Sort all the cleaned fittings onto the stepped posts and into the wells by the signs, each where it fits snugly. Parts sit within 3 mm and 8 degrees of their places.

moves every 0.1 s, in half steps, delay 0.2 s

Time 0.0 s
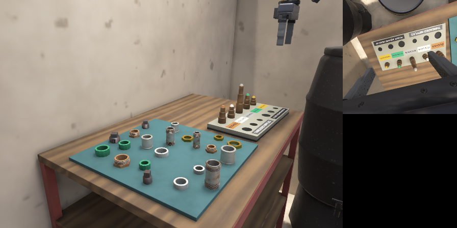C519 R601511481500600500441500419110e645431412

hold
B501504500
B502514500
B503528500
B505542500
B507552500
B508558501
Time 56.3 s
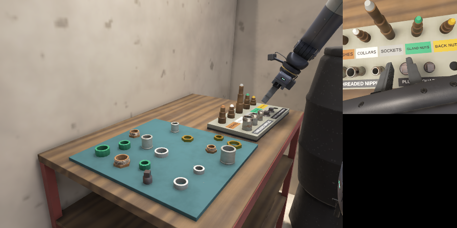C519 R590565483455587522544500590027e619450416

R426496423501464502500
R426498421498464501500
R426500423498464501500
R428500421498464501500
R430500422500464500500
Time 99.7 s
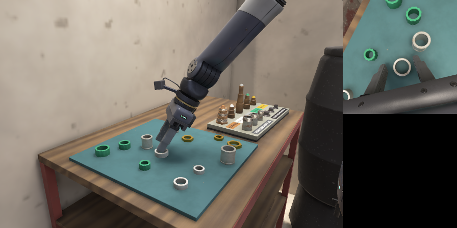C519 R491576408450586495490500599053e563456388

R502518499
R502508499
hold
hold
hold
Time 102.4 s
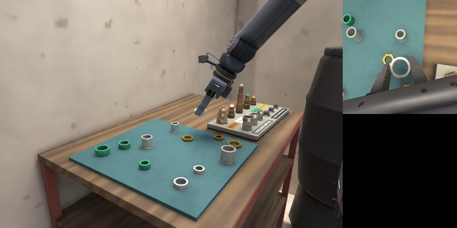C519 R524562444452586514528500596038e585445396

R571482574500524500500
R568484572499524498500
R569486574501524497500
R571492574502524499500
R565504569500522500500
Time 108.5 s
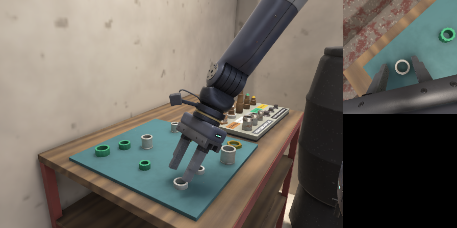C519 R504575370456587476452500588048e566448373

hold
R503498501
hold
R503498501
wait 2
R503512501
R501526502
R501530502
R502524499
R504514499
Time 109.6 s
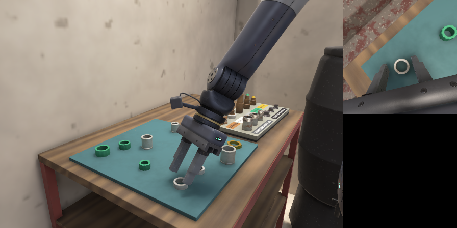C519 R504578371456587476452500588048e563450374

R502504499
R503500501
hold
R503498501500500500460
R502498499500500500460
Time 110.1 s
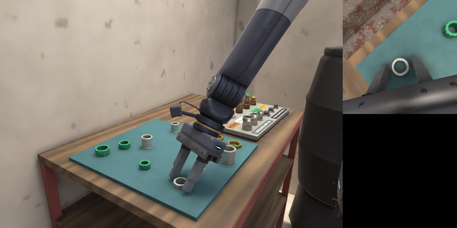C519 R504581371456587476452500588048e561453375

R502498499500500500460
R502498499500500500466
hold
hold
R503496503
R506484511500502500500
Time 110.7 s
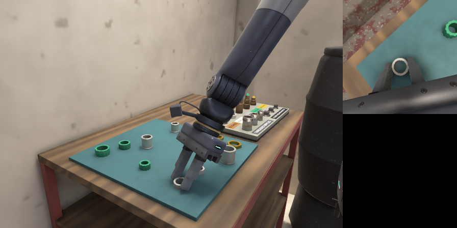C519 R504581371456587476452500588032e561453375

R512468523500506500500
R525462551500516500500
R538464576500524500500
R545470592500528500500
R547474598500530500500
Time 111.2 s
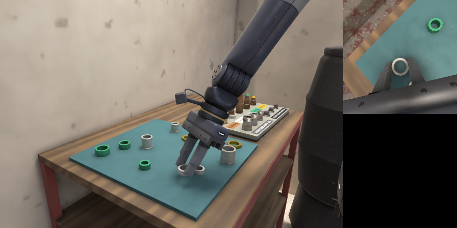C519 R507575379454587480460500592032e567449377

R549478598500532500500
R546480596500532500500
R549480598502530499500
R549478598502530499500
R549478598500532500500
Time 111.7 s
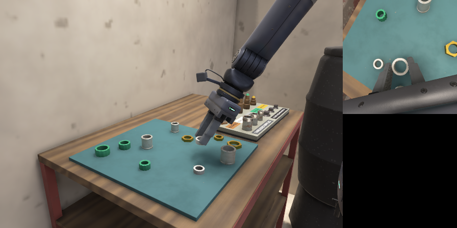C519 R520568405450586493487501599032e579443385

R547480598500532500500
R547480598502530499500
R550478599502530499500
R548480596499530498500
R549478598500532500500
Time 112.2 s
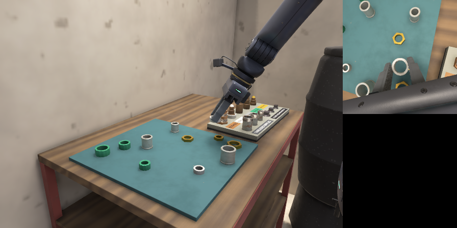C519 R533563432450586508516501599032e590441392

R549480598502532499500
R551480597502530499500
R549482598500530500500
R550486599500532500500
R548500594502530499500
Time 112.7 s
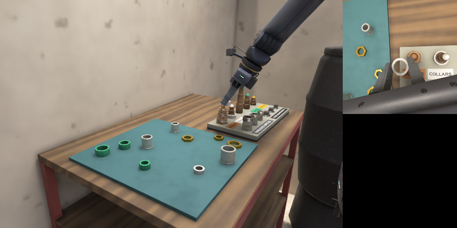C519 R547557459455587521544501590032e598441398

R543514580502526499500
R528526554500518500500
R514532525500508500500
R504522507
hold
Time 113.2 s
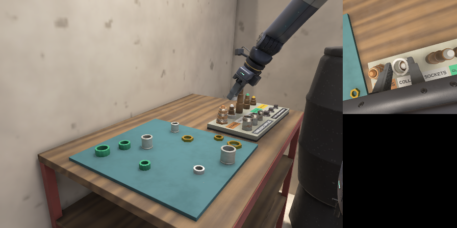C519 R557561479461587530563501578032e601446408

hold
hold
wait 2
R499498496
hold
hold
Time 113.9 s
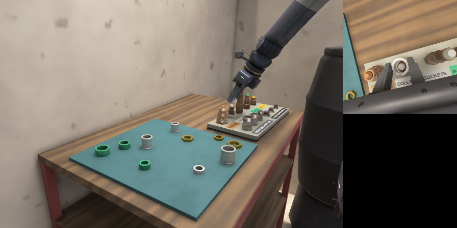C519 R557562480461587531563501578032e600448410

hold
R502502499
R502508499499502498500
R501522497
R499534498
R502536499
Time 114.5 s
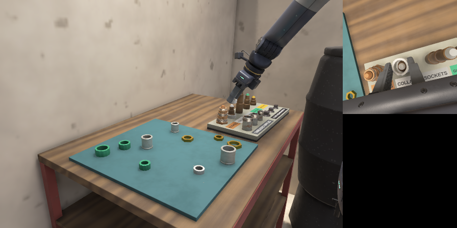C519 R557563479461587531563501577032e600448410

R502530499
R501526497
R499524498
R502516499
hold
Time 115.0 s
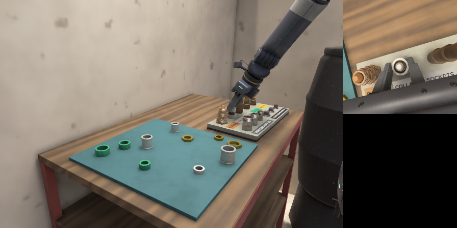C519 R557572479462587531564500577032e598452415

hold
hold
R501500497500500500510
hold
hold
R500500500
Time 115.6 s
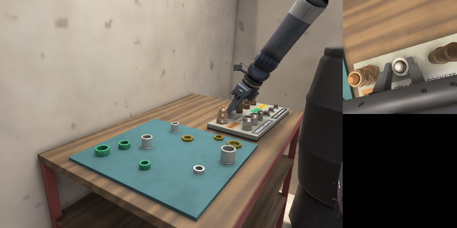C519 R557574479462587531563500577032e597454416

R500488500
R499470498
R497448491500496500500
R491430478500492500500
R481426456500488500500
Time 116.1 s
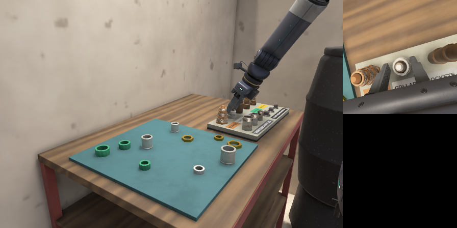C519 R557571479462587531563500577042e598452414

R472440433500482500500
R465460419501478502500
R460478412501474502500
R456490405500472500500
R457500402500472500500
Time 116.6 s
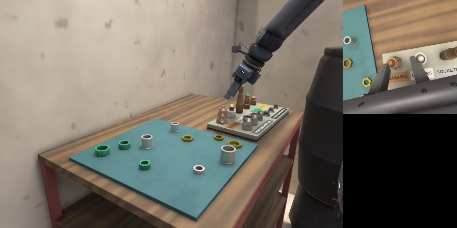C519 R551555466458587526552500585042e600441400

R458508404500474500500
R459512408498474501500
R461516408498474501500
R460518406498474501500
R460520406500472500500
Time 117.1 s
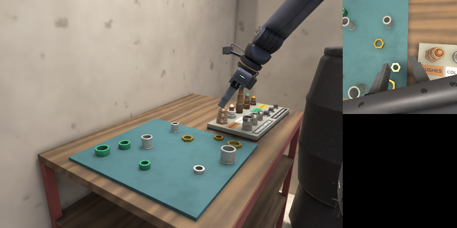C519 R538556437452587513527500596042e596437389

R461520408500472500500
R461520408498474501500
R461520408499474503500
R462520409499474503500
R461524408500474500500
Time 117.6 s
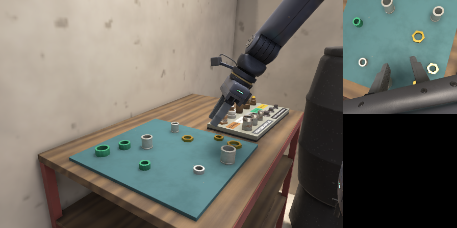C519 R528562414451587502504500600042e589438384

R463528413500476500500
R467534420498476501500
R476536440498482501500
R487536466498490501500
R496526487
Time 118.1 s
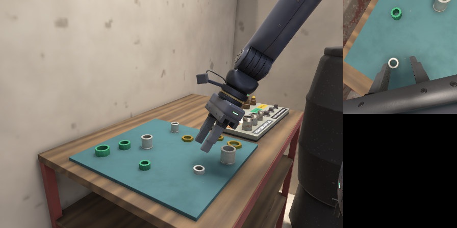C519 R517569390451587490481500598042e578442379

hold
R503500501
hold
hold
hold
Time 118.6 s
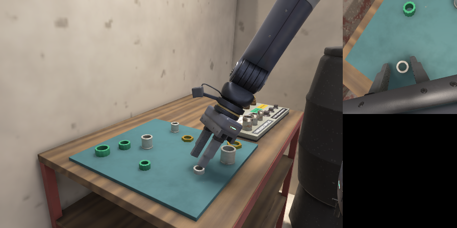C519 R515575385451587487477501597042e572445380

hold
hold
R503500501
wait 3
R502512499
R500526500
R501530502
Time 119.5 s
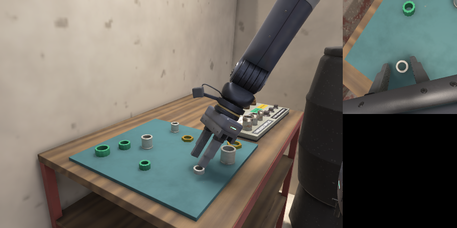C519 R515575385451587487477501597042e572446380

R503524501
R503514501
R502504499
hold
hold
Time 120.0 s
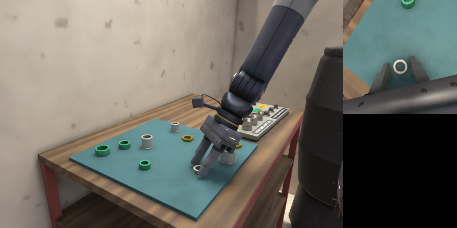C519 R515581386451587487477501597042e567450382

R503498501502500499460
R503498501502500499460
R500498500500500500460
hold
R502500499
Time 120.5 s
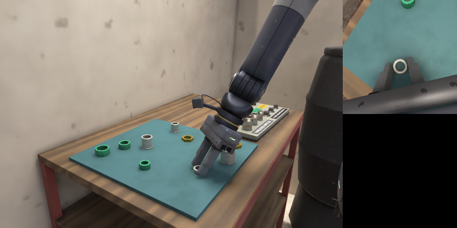C519 R516581386452587488477500597028e567450382

hold
R503496501
R504482507
R508464516501504502500
R519456540501512502500
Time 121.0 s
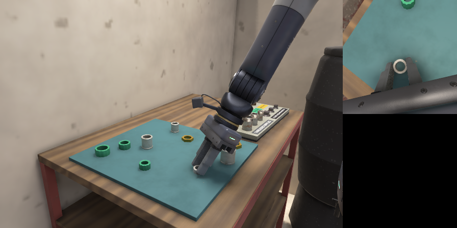C519 R516581386452587488476500597026e567450382

R530456566500520500500
R539460586499524498500
R541468592500526500500
R541474594500526500500
R541478594500526500500
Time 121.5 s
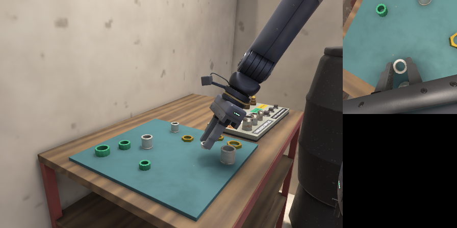C519 R523570402450587495492501600026e579443384

R543480598502528499500
R542480596502528499500
R542480596500528500500
R544480595500528500500
R544478595502526499500
